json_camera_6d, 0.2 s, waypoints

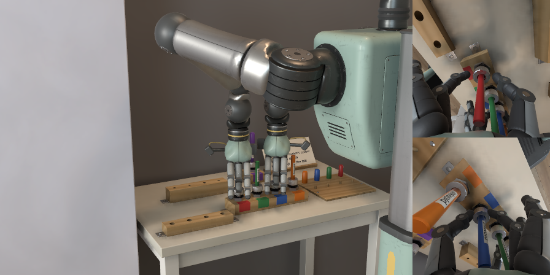R 212 132 1684, 3 97 24, -18 24 -95, 22, tips 0 -22 144, 23 79 144, 0 18 146, -23 78 145. L 94 146 1637, 2 97 24, 3 -24 97, 41, tips 0 30 145, 23 -102 129, 0 -28 147, -23 -102 129. Base. Camera 647, -2 -96 -27
{"right": {"position": [0.212, 0.132, 1.684], "rotation": [0.983, 0.017, -0.181, -0.180, 0.239, -0.954], "gripper": 0.022, "thumb": [0.000, -0.022, 0.144], "index": [0.023, 0.079, 0.144], "middle": [0.000, 0.018, 0.146], "ring": [-0.023, 0.078, 0.145]}, "left": {"position": [0.094, 0.146, 1.637], "rotation": [-0.999, 0.008, 0.034, 0.032, -0.242, 0.970], "gripper": 0.041, "thumb": [0.000, 0.030, 0.145], "index": [0.023, -0.102, 0.129], "middle": [0.000, -0.028, 0.147], "ring": [-0.023, -0.102, 0.129]}, "base": [0.000, 0.000, 0.000]}

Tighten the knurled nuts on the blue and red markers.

{"right": {"position": [0.209, 0.131, 1.684], "rotation": [0.982, 0.025, -0.187, -0.187, 0.248, -0.951], "gripper": 0.011, "thumb": [0.000, -0.023, 0.144], "index": [0.023, 0.079, 0.144], "middle": [0.000, 0.018, 0.147], "ring": [-0.023, 0.078, 0.145]}, "left": {"position": [0.094, 0.144, 1.636], "rotation": [-0.999, 0.008, 0.035, 0.032, -0.243, 0.970], "gripper": 0.058, "thumb": [0.000, 0.039, 0.145], "index": [0.023, -0.103, 0.129], "middle": [0.000, -0.038, 0.147], "ring": [-0.023, -0.102, 0.130]}, "base": [0.000, 0.000, 0.000]}
